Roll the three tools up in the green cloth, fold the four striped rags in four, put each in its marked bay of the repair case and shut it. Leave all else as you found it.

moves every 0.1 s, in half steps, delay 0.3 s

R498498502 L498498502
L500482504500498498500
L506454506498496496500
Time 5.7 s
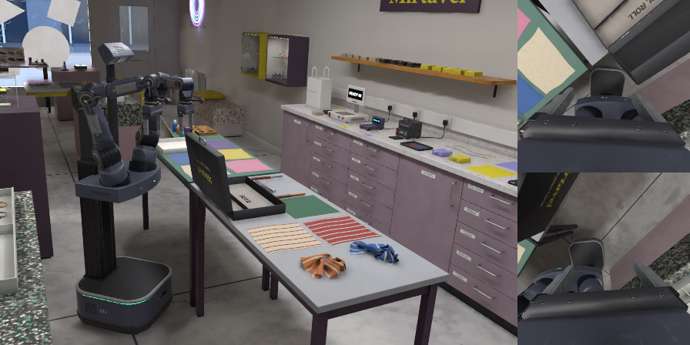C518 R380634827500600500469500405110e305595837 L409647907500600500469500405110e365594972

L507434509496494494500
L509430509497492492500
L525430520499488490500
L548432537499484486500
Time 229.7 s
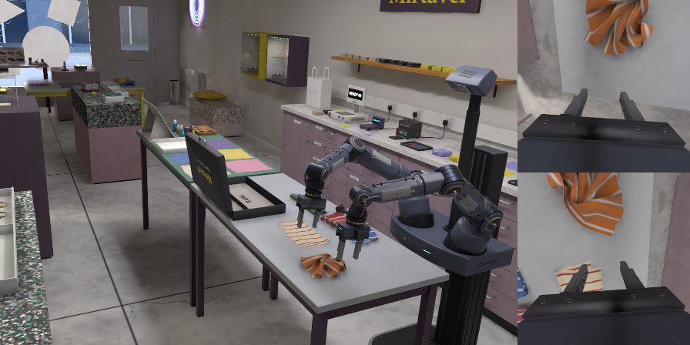C518 R555702716488599495409487461060e609635782 L585701649488599495590513542060e669628659

hold
R502500498500502500492 L504498500502500500492
R505508488500510498500 L514496501506500500500
R510522477500518494500 L528494500512502501500
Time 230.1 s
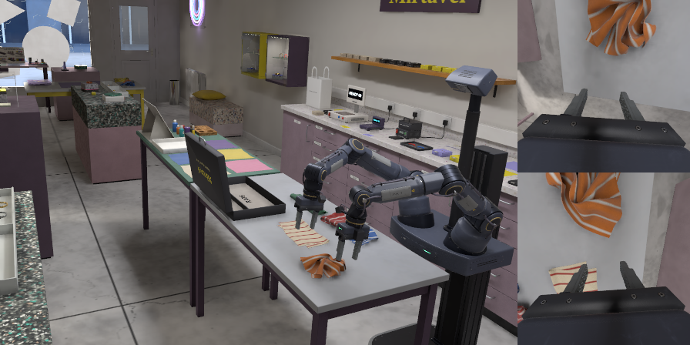C518 R553702715487599494411486457060e608637780 L584702649487599494589514542060e669628659

R514536465503526492492 L544490499518502501500
R515544457503532490500 L554488500522502503492
R517544455503534490491 L558488500522502503500
R517548455503534490500 L558488500524502502494
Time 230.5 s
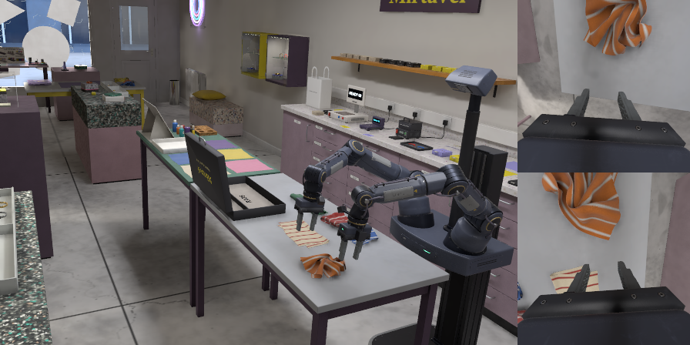C518 R554704712489599495408488463052e608638777 L587701649487599498590513543052e672627657

R515552459503530490500 L556488500524502502500
R512554465501526492500 L556490500522502501500
R509554479500518496500 L552490502520500501500
R505548492 L544490503518500501500
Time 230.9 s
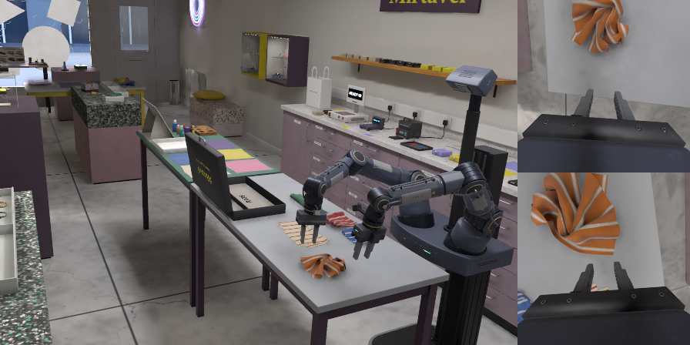C518 R557714703496600499401496486037e608647765 L598699649485598514590508543038e683623650

R500542502500502500500 L536492502516502501500
R500530504 L526494502512502501500
R502518502 L516496501
L508498503502500500500
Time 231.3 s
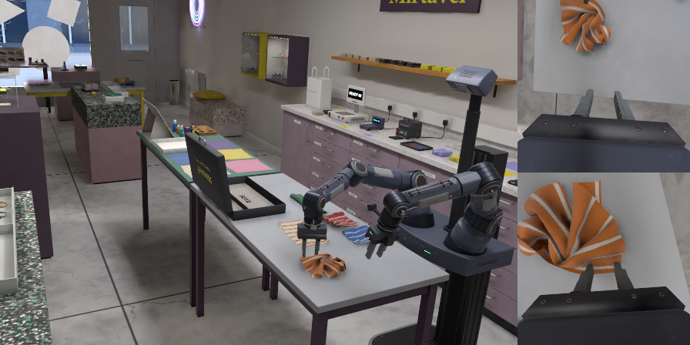C518 R558725697500600500400500499037e608656757 L609697648484595528590502543038e693621645

hold
hold
R504506502500498500494
hold
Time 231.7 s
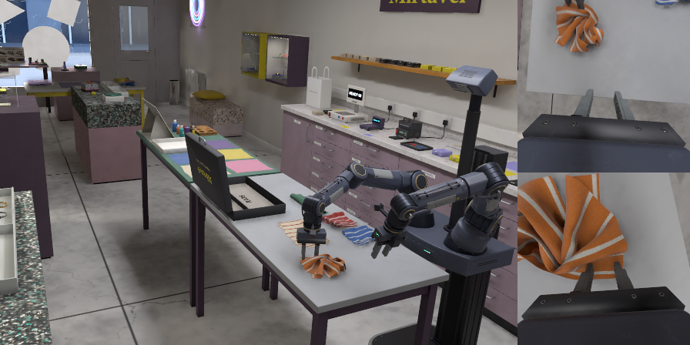C518 R558729697499600500400499500037e608657757 L612697648484593534591500543038e696621643

hold
hold
hold
R502506502500500500494
hold
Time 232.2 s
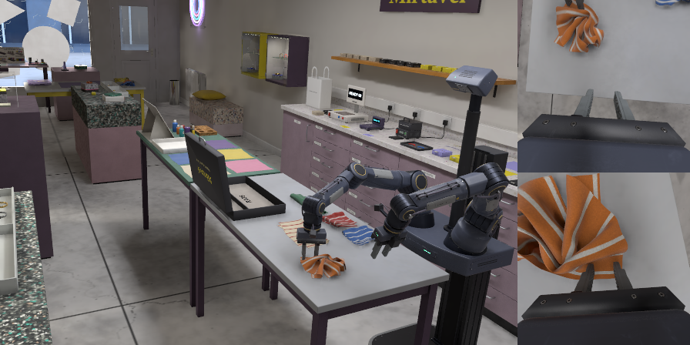C518 R558729697499600500400499499032e608657757 L612697648484593534591500543038e696621643

R502506502500500500494
hold
R504506502500500498494
hold
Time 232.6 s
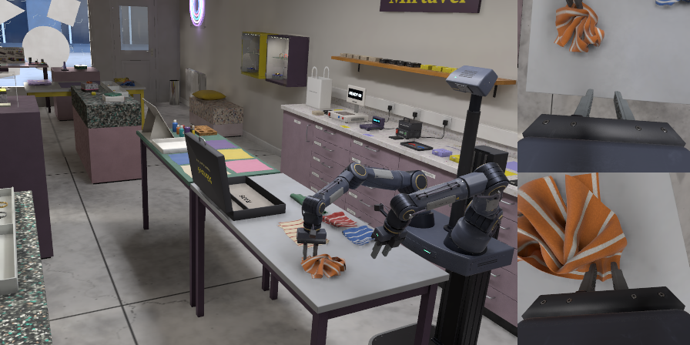C518 R558729697499600500400499500020e608657757 L612697648484593534590500543038e696621643

R504506502500500500495
hold
R504506504500498500497
hold
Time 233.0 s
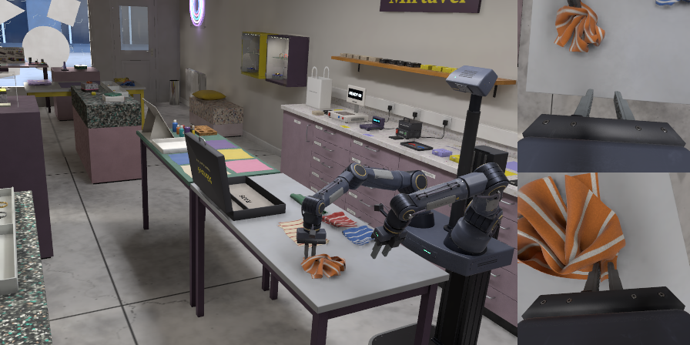C518 R558729697500600500400500500009e608658757 L612697648484593534590500543038e696621643

R502506504500500500497
hold
hold
R502506504500498498504
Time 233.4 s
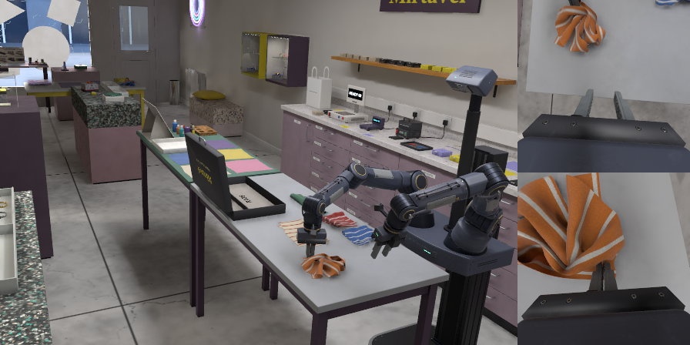C518 R558729697499600500400499500002e608657757 L612697648484593534590500543038e696621643

hold
R502506504500500500500
hold
hold
hold
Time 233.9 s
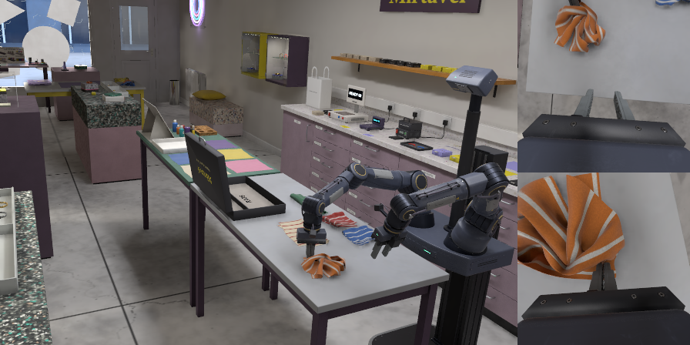C518 R558729697500600500400500499002e608658757 L612697648484593534590500543038e696621643

hold
R504484502
R510458503e500486506
R520428499
R528416500500498500500 L502496502
R536410496
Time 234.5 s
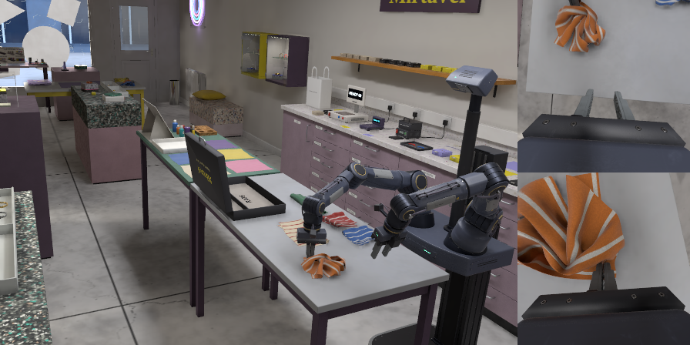C518 R558728697500600500400500500002e608657757 L612697648484593534590500543038e696621643

R540416497500496498500
R542414495
R544414495500496500500
R546414497
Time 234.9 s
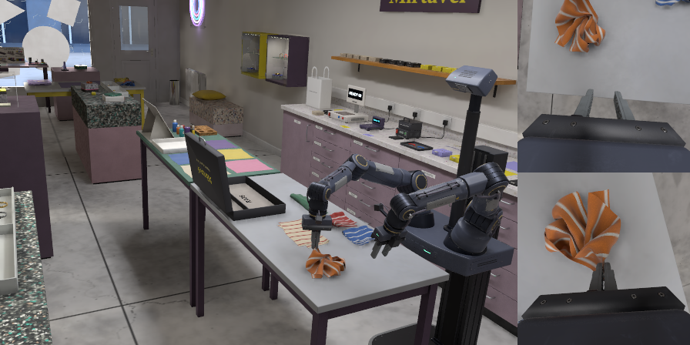C518 R563712697499600500400499499002e609647760 L612697648484593534590500543038e696621643

R546418497500496500500
R546420499
R552422502500496498500
R554424506e519466511
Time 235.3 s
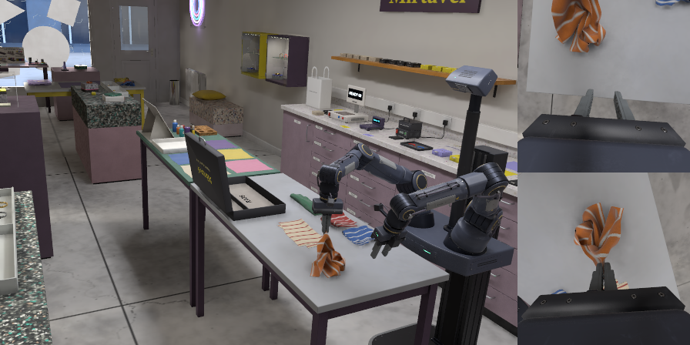C518 R572694695499600500400499496002e614636762 L612697648484593534591500543038e696621643

R556424506500496500500e521466511
R559426510500496500500e523464514
R561430510500496500500e523464514
R563432512500496500500e525466514
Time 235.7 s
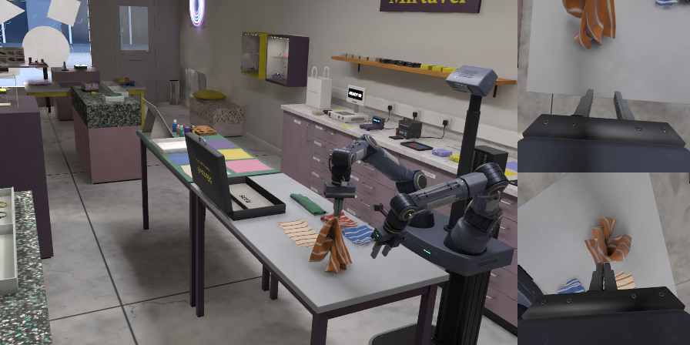C518 R583678695500600500400500494002e619627764 L612697648484593534591500543038e696621643

R563432514500494500500e525468514
R557440514
R549448511500496498500
R541458509
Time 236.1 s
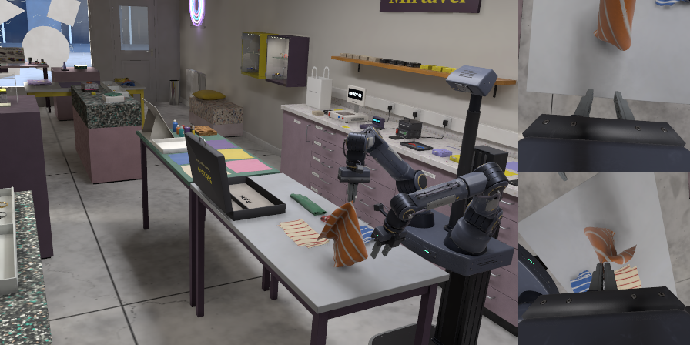C518 R595663696499600500400499491002e624619768 L612697648484593534591500543038e696621643

R532468508500498500500
R518482505
R508492505
hold
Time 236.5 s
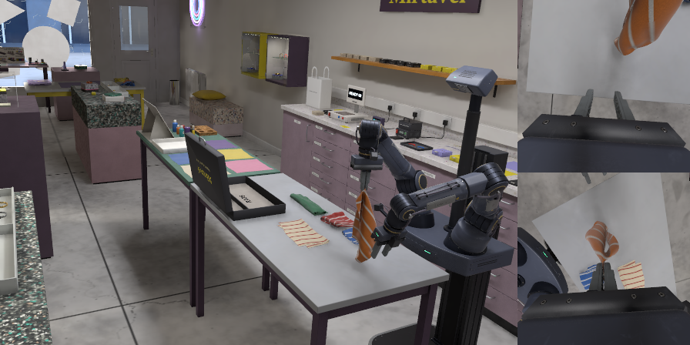C518 R606652698500600500401500488002e629614770 L612697648484593534591500543038e696621643

hold
hold
hold
hold
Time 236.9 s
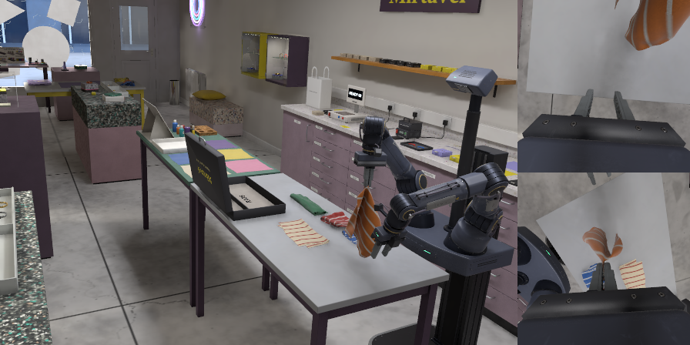C518 R608649699500600500401500488002e630612771 L612697648484593534590500543038e696621643

hold
R502498504
hold
hold
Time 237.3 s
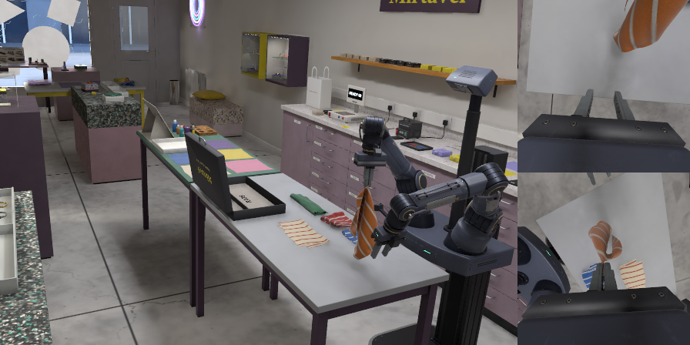C518 R608649699500600500401500488002e630612771 L612697648484593534590500543038e696621643

hold
hold
hold
hold
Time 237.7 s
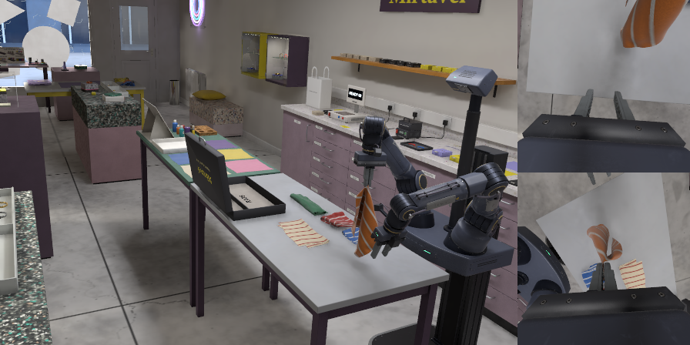C518 R608649699500600500401500488002e630612771 L612697648484593534590500543038e696621643

hold
hold
hold
hold
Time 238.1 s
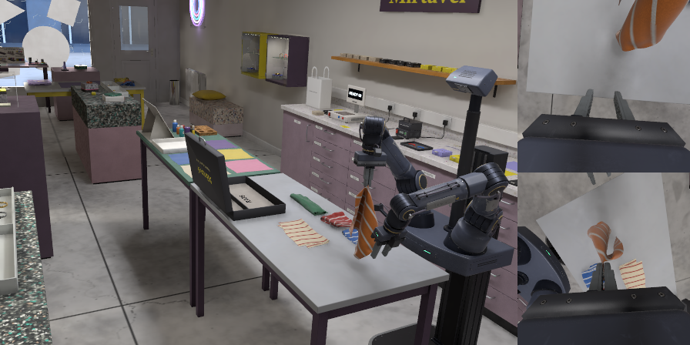C518 R608649699500600500401500488002e630612771 L612697648484593534590500543038e696621643

hold
hold
hold
hold
